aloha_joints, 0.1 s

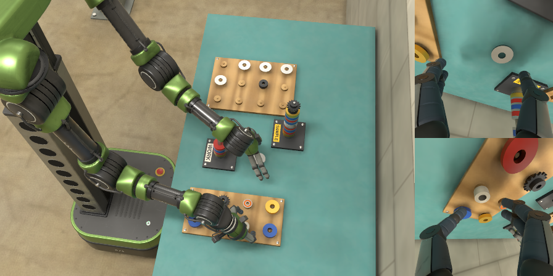R joints 14 11 86 1 -57 -138, 622 -290 63, 23 41 -88, -70 70 14, 62, tips 0 -40 146, 12 39 147, -12 39 147. L joints -33 36 48 -35 -95 -34, 646 -41 53, 39 -5 -92, -22 96 -15, 126, tips 0 74 146, 12 -73 147, -12 -73 147. Torso joints 719. Base. Camera 672 -815 1604, -13 47 -87, 99 16 -6
[-0.573, 0.625, 0.832, -0.613, -1.661, -0.602, 1.00, 0.000, 0.074, 0.146, 0.012, -0.073, 0.147, -0.012, -0.073, 0.147, 0.246, 0.187, 1.505, 0.026, -0.993, -2.408, 0.49, 0.000, -0.040, 0.146, 0.012, 0.039, 0.147, -0.012, 0.039, 0.147, 0.719, 0.000, 0.000, 0.000]

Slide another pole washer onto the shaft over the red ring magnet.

[-0.565, 0.591, 0.896, -0.633, -1.626, -0.715, 0.91, 0.000, 0.065, 0.146, 0.012, -0.063, 0.147, -0.012, -0.063, 0.147, 0.246, 0.187, 1.506, 0.025, -0.993, -2.408, 0.50, 0.000, -0.040, 0.146, 0.012, 0.039, 0.147, -0.012, 0.039, 0.146, 0.719, 0.000, 0.000, 0.000]
